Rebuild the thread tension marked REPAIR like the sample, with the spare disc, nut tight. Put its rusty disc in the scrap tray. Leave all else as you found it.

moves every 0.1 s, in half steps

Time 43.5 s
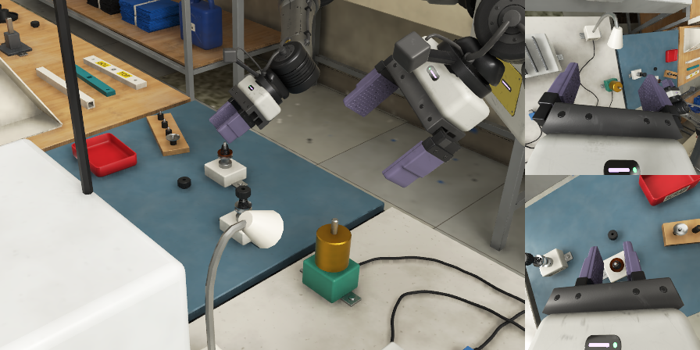C531 R481647527424557469463500593034e529601620 L530586407432573504469466589094e606606362

R500506500
R499514501
R500522503
R500526503
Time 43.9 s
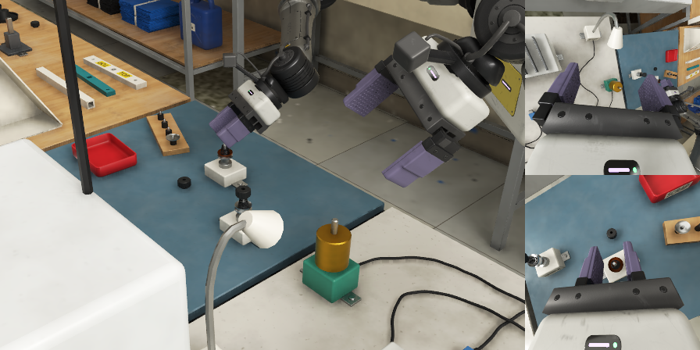C531 R481650528424557469463500593034e529602620 L530586407432573504469466589094e606606362

R500524503
R499518501
R499512501
hold
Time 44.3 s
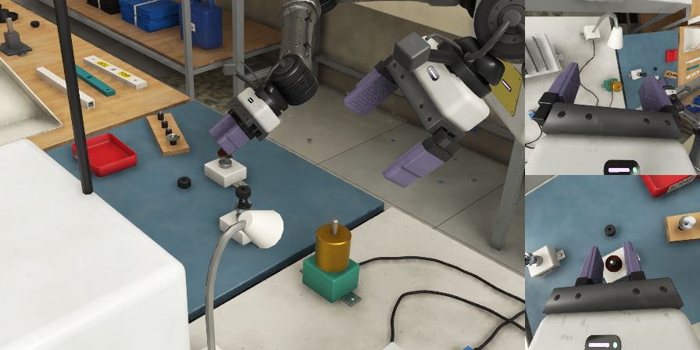C531 R481653528424557469463500593034e530605620 L530586407432573504469466589094e606606362

hold
R500500500500500500497
hold
hold
R500500500500500500497
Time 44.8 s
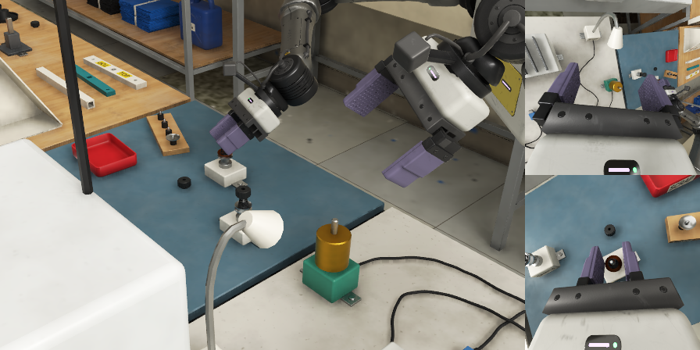C531 R481653528424557469463500593031e530605620 L530586407432573504469466589094e606606362

hold
R500500500500500500497
hold
R500500500500500500497
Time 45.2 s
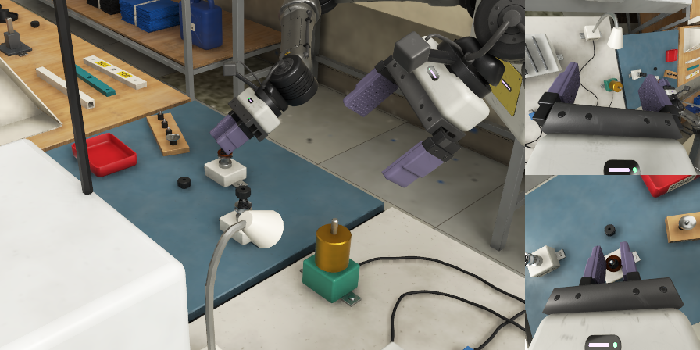C531 R481653528424557469463500593025e530605620 L530586407432573504469466589094e606606362

hold
R500500500500500500497
hold
R500500500500500500497
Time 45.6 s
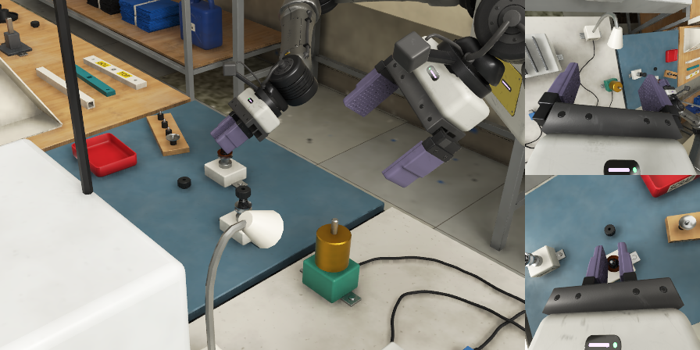C531 R481653528424557469463500593019e530605620 L530586407432573504469466589094e606606362

hold
R499500501500500500497
hold
R499500504500500500497
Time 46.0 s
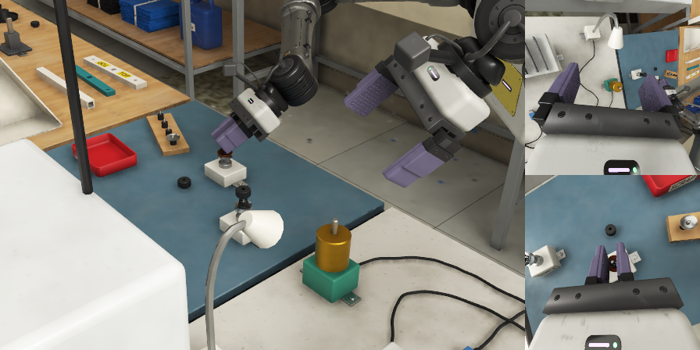C531 R481654528424557469462500593015e530605620 L530586407432573504469466589094e606606362

hold
R500500503500500500497
hold
R499498501
R499494501
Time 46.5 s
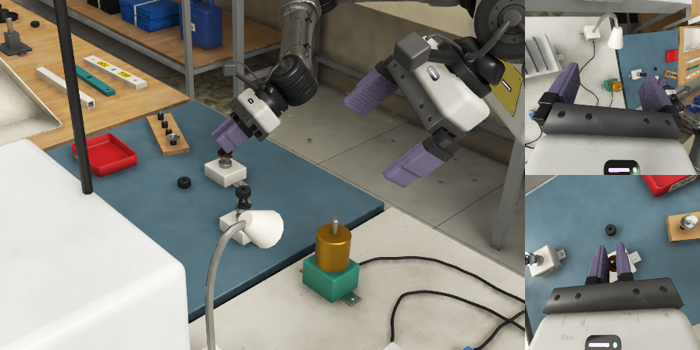C531 R481653528424557469462501593014e530605620 L530586407432573504469466589094e606606362

R499488501
R500484500
R500482500
R501482499
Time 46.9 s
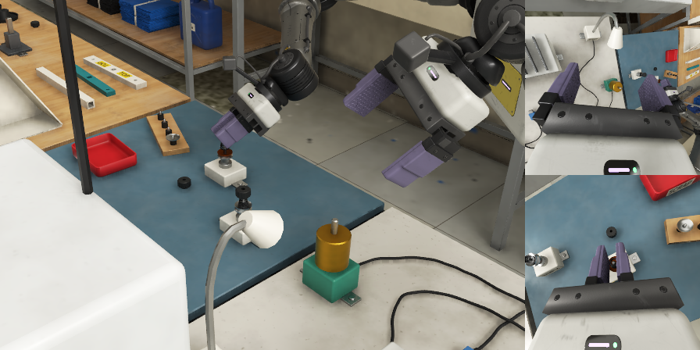C531 R481650528424557469462500593014e529603620 L530586407432573504469466589094e606606362

R501486499
R501490499
R501496499500500500497
hold
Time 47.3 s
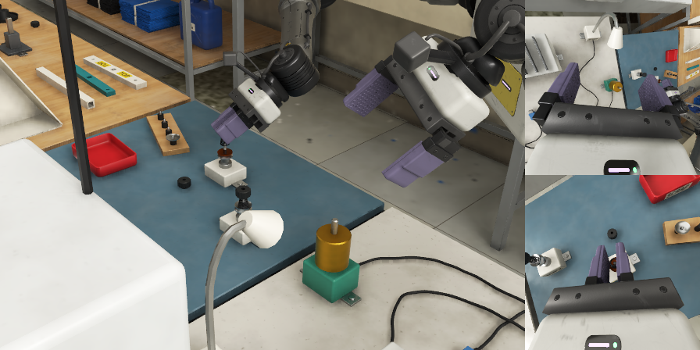C531 R481648527424557469462500593014e529602620 L530586407432573504469466589094e606606362

hold
R500500500
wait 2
R500496500
R500490500
R500482500
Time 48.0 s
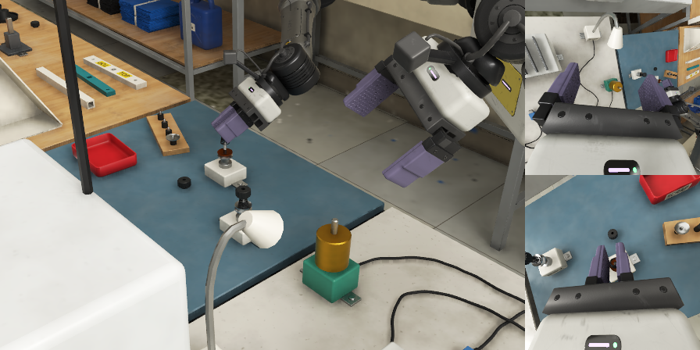C531 R481647527424557469462500593014e529602620 L530586407432573504469466589094e606606362

R499476501
R492476509500502500500
R481480521501506499500
R466488539501510499500
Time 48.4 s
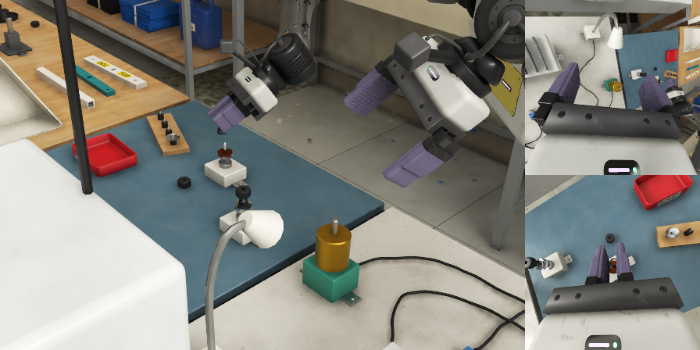C531 R479643530424558471465500594014e529599621 L530586407432573504469466589094e606606362

R452494557500514500500
R439504574500518500500
R431510583500520500500
R427514588500520500500
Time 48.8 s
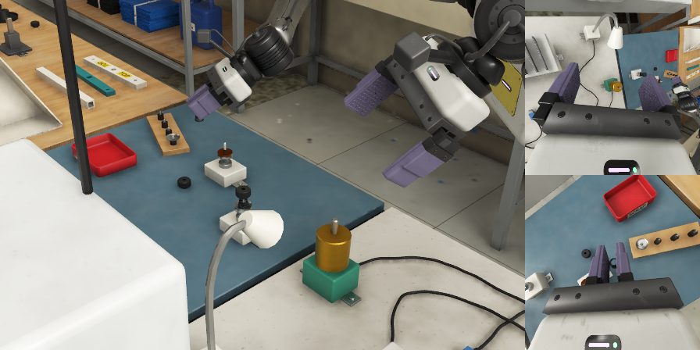C531 R466644545421558481477500597014e533597627 L530586407432573504469466589094e606606362

R429518586501518501500
R434526580501514501500
R442536571500510500500
R455540557500506500500e504510504
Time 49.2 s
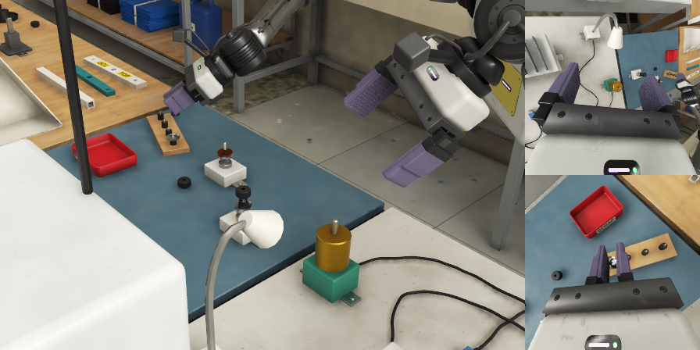C531 R453650561419558488486500599014e535599630 L530586407432573504469466589094e606606362

R467540540e500514497
R481532521e500512497
R493524507
R499514501
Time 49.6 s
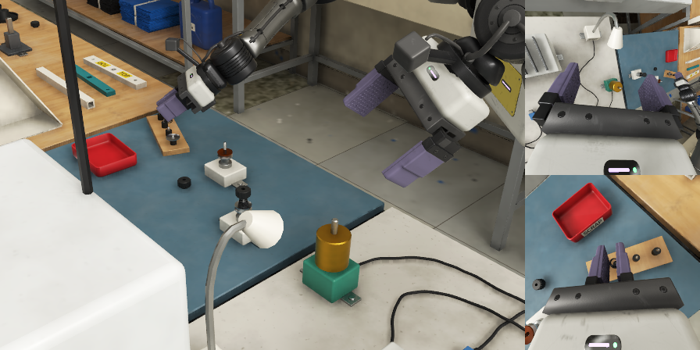C531 R449656565419558489486500599014e536601629 L530586407432573504469466589094e606606362

R500508500
R500504500
hold
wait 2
R500502500
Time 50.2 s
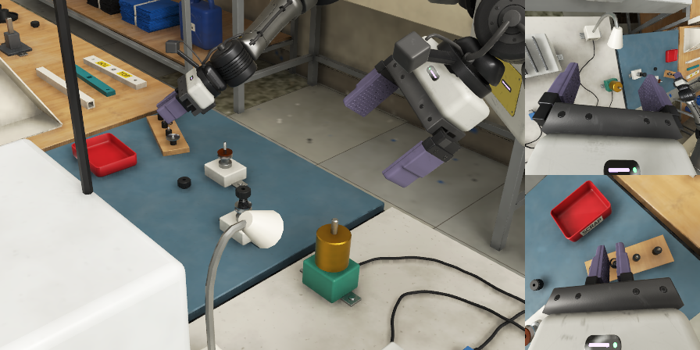C531 R449657565419557489486500599014e536602629 L530586407432573504469466589094e606606362

R500504500
R500508500
R500512500
R500514500
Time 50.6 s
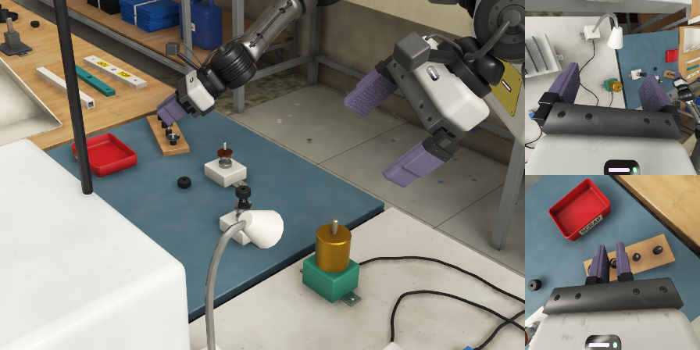C531 R449658565419558489486500599014e536603629 L530586407432573504469466589094e606606362

R499512499
R499510499
R500506500500502500518
hold
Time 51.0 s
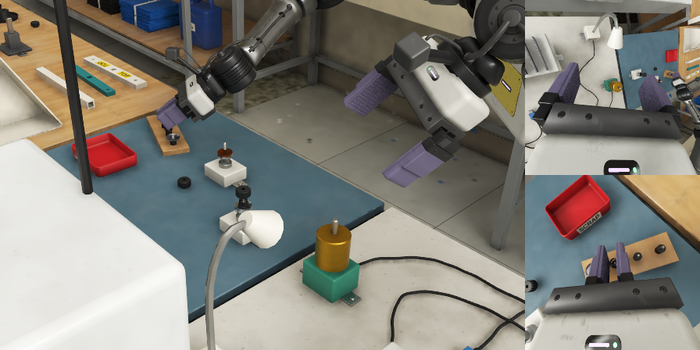C531 R449660565419558489487500599014e535604628 L530586407432573504469466589094e606606362

hold
hold
hold
hold
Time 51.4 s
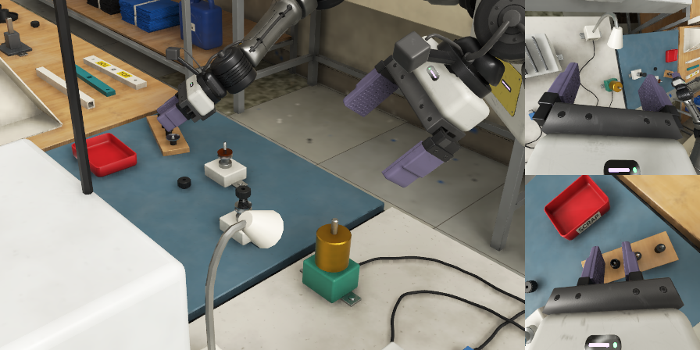C531 R449660565419558490487500599032e535604628 L530586407432573504469466589094e606606362

hold
hold
R500496500
R500488500
R500472500
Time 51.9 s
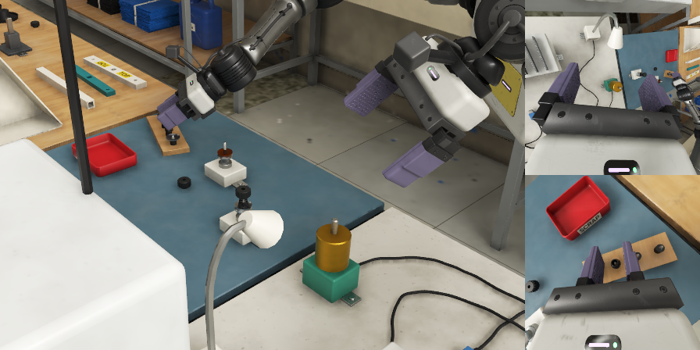C531 R449659565419558490487500599032e535603629 L530586407432573504469466589094e606606362

R503460497
R512452487
R525450472500498500508
R542456449500496500500
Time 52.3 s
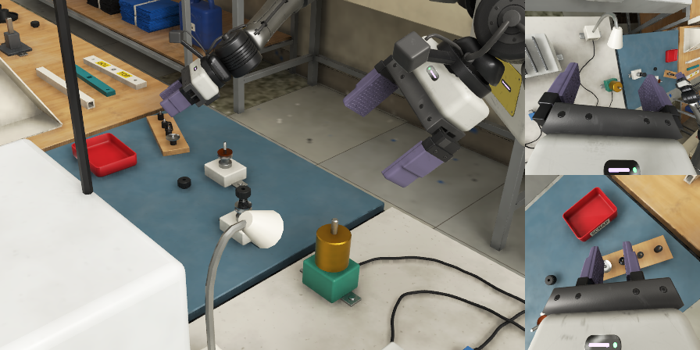C531 R453649561419557489486500599032e536599630 L530586407432573504469466589094e606606362

R555466431500492500500
R569478417500488500500
R574486411500482500500
R577492408500478500500
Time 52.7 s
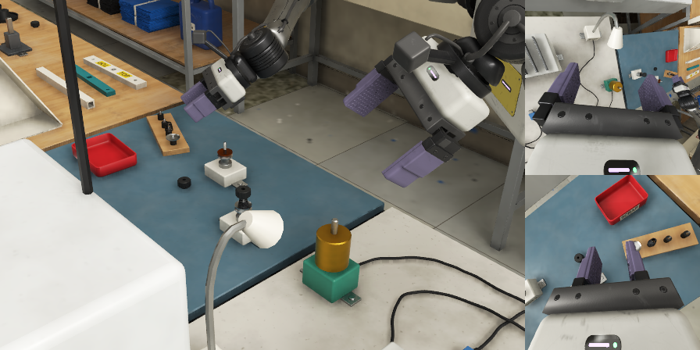C531 R467645544420557481476500597040e533598627 L530586407432573504469466589094e606606362

R574496411499478499500e480502471
R565500421500480500500e480502471
R553502437500484500500e483504474
R534508458500490500500
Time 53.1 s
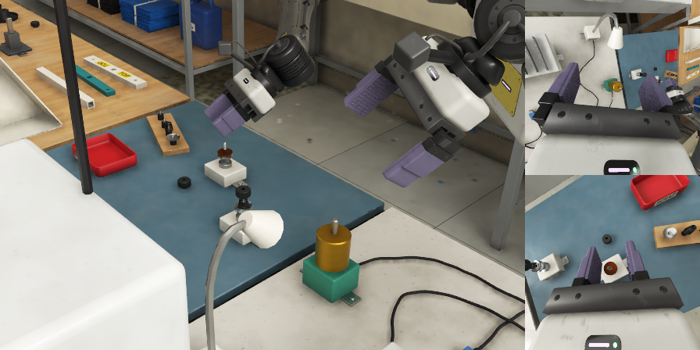C531 R479645529423557471464500593040e530599622 L530586407432573504469466589094e607606362

R520510478500494500500
R508510491
R503508497
hold
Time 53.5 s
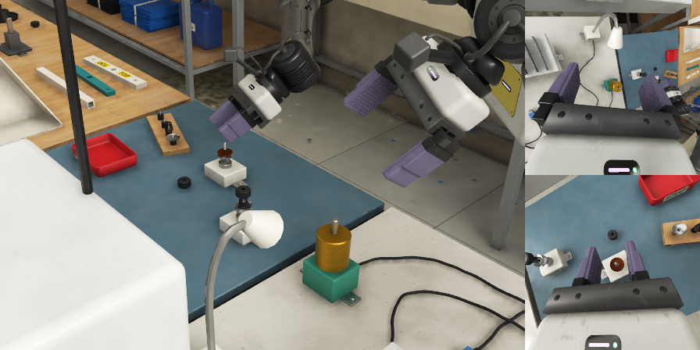C531 R481646527424557470463500593040e529600620 L530586407432573504469466589094e606606362

hold
hold
R499504501501500501500
R500510500504500501500
R501522499510500504500
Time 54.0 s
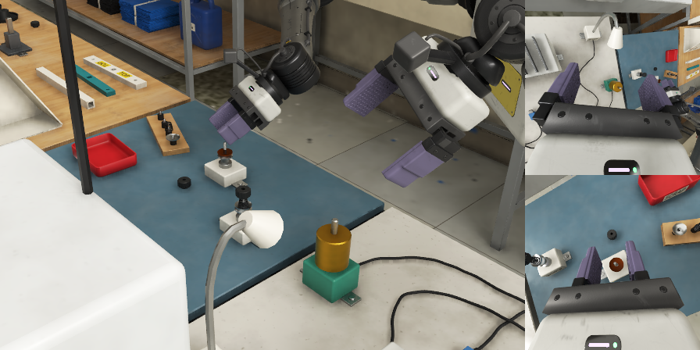C531 R481647527424557470463498593040e529601619 L530586407432573504469466589094e606606362

R500528497513500506500
R500534497513500506500
R501532499512500505500
R501528499
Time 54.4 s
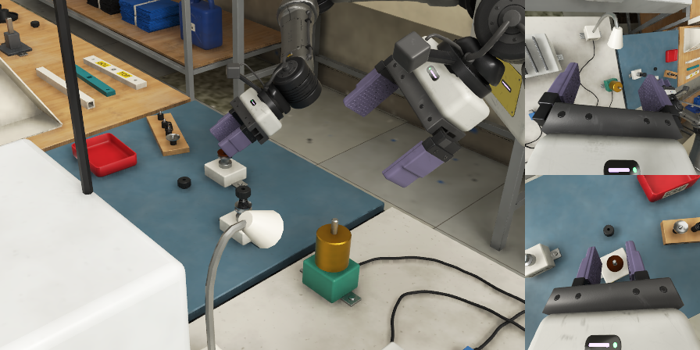C531 R481654527421557475463489592040e527604616 L530586407432573504469466589094e607606362

R500518500504500501500
R500510500
hold
hold
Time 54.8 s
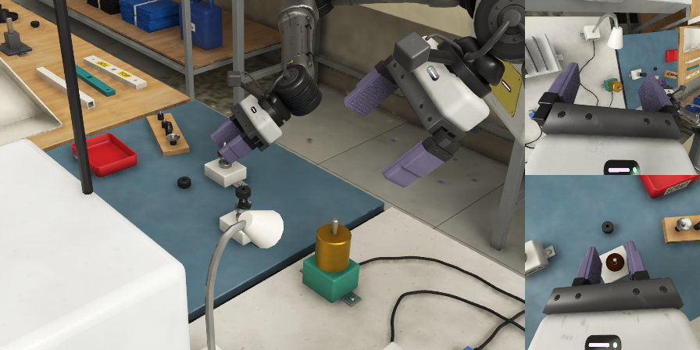C531 R481656527421557477463487592040e527605615 L530586407432573504469466589094e606606362

R500500500500500500495
hold
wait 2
R500500500500500500495
hold
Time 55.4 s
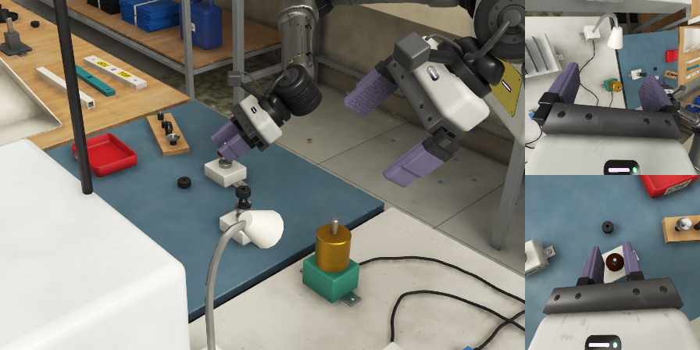C531 R481656527421557477463487592031e527605615 L530586407432573504469466589094e606606362

R500500500500500500495
hold
R500500500500500500495
hold
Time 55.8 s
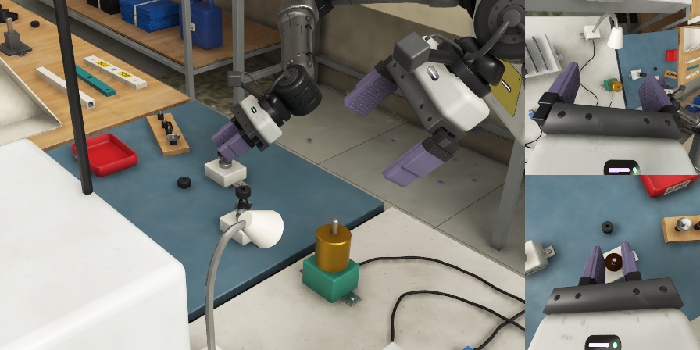C531 R481656527421557477463487592027e527605615 L530586407432573504469466589094e606606362

hold
R500498500
R500494500
R500488500
R500484500
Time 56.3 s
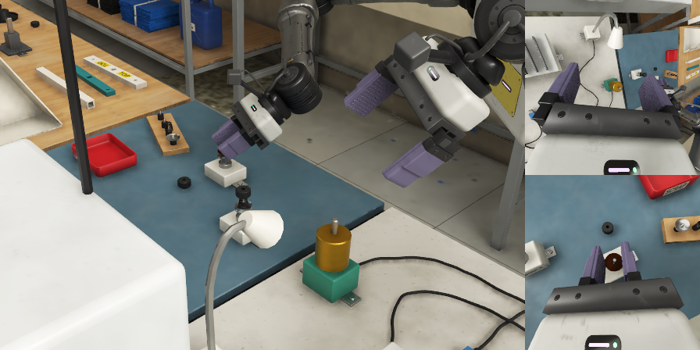C531 R481655527421557477463487592027e527605615 L530586407432573504469466589094e606606362

R500480500
R500482500
R500486500
R500492500
